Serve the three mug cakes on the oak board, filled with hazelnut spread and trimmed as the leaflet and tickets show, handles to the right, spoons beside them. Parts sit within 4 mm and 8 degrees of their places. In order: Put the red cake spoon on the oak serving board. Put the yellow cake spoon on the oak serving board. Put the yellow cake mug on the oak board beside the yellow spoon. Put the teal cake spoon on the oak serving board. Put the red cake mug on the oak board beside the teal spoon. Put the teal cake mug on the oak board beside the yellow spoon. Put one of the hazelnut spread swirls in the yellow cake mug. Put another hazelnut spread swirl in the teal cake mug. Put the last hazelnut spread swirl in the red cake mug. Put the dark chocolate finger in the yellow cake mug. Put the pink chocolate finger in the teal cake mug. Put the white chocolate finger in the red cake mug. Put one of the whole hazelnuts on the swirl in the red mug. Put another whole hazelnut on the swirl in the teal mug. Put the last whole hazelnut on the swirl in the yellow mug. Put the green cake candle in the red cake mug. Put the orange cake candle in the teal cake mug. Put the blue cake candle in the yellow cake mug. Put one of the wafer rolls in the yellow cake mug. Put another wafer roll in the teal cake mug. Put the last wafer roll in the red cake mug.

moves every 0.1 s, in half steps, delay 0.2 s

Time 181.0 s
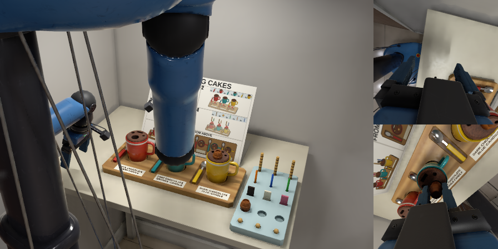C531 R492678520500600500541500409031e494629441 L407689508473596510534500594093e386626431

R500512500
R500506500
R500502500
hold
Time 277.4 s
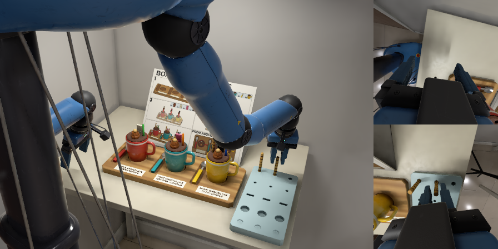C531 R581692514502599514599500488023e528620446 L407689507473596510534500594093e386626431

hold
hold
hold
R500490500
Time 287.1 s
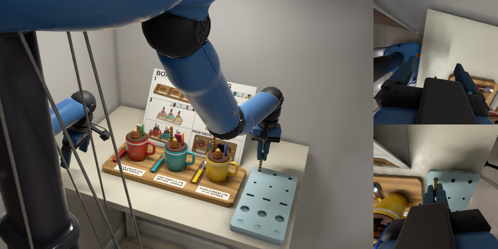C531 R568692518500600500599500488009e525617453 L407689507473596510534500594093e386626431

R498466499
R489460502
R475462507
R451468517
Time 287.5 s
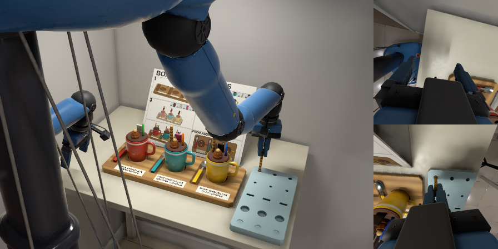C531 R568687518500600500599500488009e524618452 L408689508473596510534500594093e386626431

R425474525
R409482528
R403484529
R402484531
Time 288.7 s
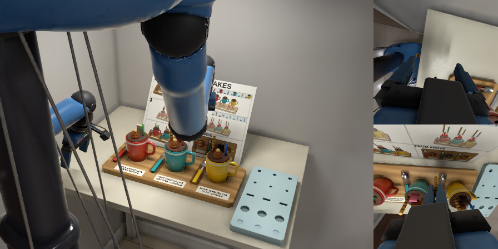C531 R511672536501600500599499488009e502621456 L407689507473596510534500594093e386626431

R403482529
R402480531
R403480532
R402480531
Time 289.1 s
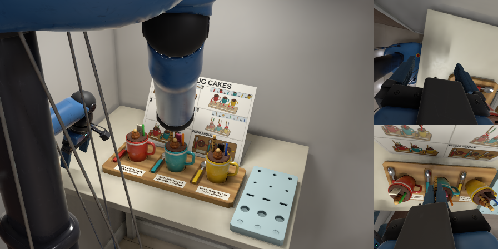C531 R489668542501600500599499488009e493617462 L407689507473596510534500594093e386626431

R400480527
R401480518
R408484508
R427490492
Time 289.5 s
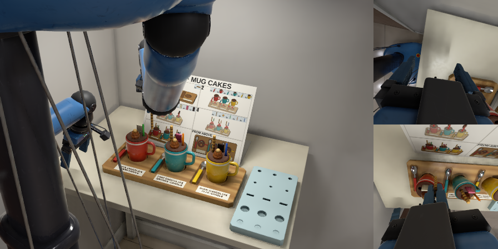C531 R467664548501600500599499488009e484610469 L407689508473596510534500594093e386626431

R452496478
R477502466
R492506463
R501506474500498500500
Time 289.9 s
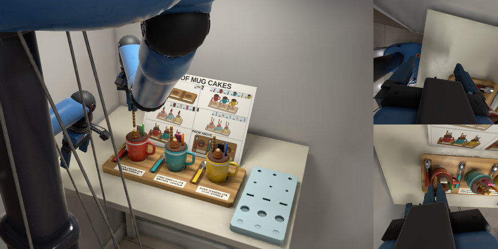C531 R453662546500600500599500488009e476608470 L407689508474596509534500594093e386626431

hold
hold
hold
hold
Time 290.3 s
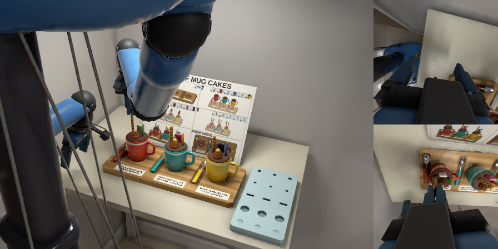C531 R453663541500600500599500489009e476612465 L408689507473596510534500594093e386626431

hold
hold
R500502500
R500506500
R500510500
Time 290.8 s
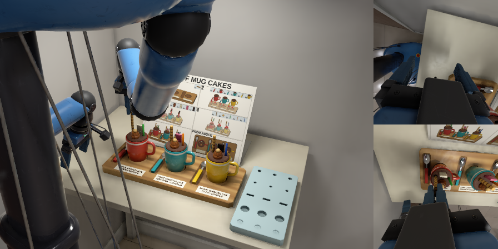C531 R453663541500600500599500489009e476612466 L407689508473596510534500594093e386626431

R500514500
R500518500
R500522500
R501524498
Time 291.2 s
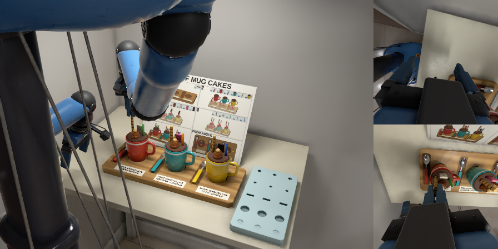C531 R453665542501600500599499489009e476612466 L407689508473596510534500594093e386626431

R501522498
R500518500
R500512500
R500506500
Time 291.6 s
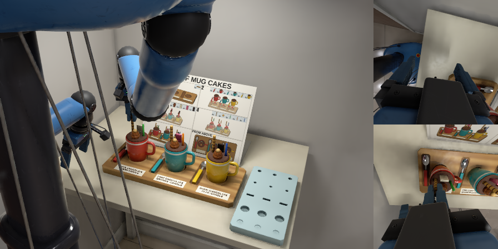C531 R453670541501600500599499489009e477613465 L407689507473596510534500594093e386626431

hold
hold
hold
hold
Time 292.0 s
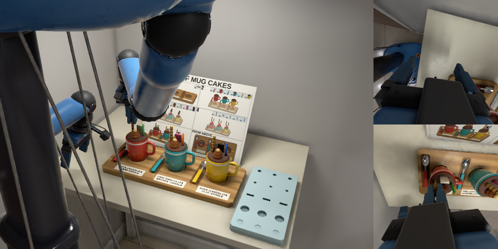C531 R453672541500600500599500489009e477613465 L407689507473596510534500594093e386626431

R500500500500500500514
hold
hold
hold
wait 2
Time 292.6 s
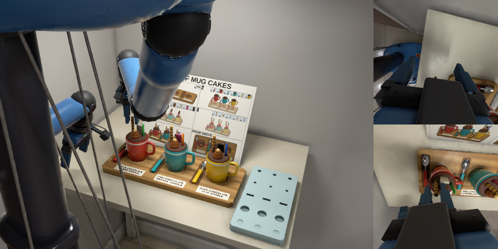C531 R453672542500600500599500489023e477613465 L407689508473596510534500594093e386626431

R498494499
R500478500
R501460498
R506458492502500501500
R516466482
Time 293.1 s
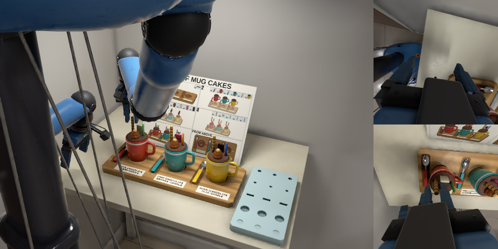C531 R453670541500600500599499489023e477613465 L407689508473596510534500594093e386626431

R533476464504498501500
R547486448508498499500
R557494435508498499500
R559496431508498499500
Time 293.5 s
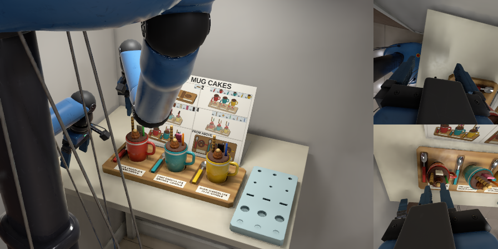C531 R457662537500600502599500490023e479617460 L407689508474596509534500594093e386626431

R550498445508498499500
R535498461506498499500
R518500481
L499500502
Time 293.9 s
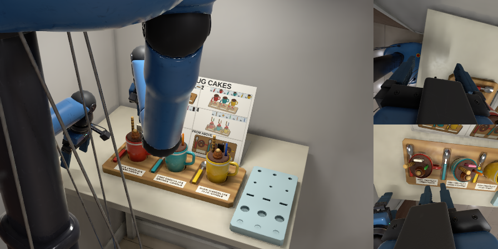C531 R469661524500600510600501491023e486627445 L408689507473596510534500594093e386626431

hold
R500500500
hold
hold
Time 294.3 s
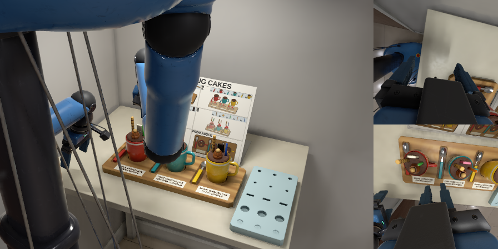C531 R471661522500599510600500492023e487628442 L407689508473596509534500594093e386626431

hold
hold
hold
hold
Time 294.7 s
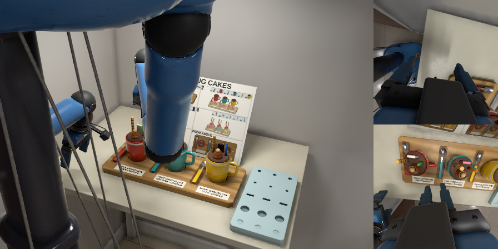C531 R471661521500599510600500492023e487628442 L407689507473596510534500594093e386626431

hold
hold
hold
hold
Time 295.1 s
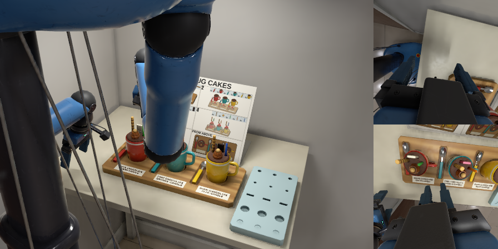C531 R471661522500599510600500492023e487628442 L407689508473596510534500594093e386626431

hold
hold
hold
hold
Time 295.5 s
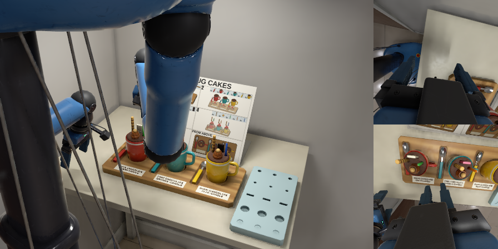C531 R471661521500599510600500492023e487628442 L407689507473596510534500594093e386626431

done
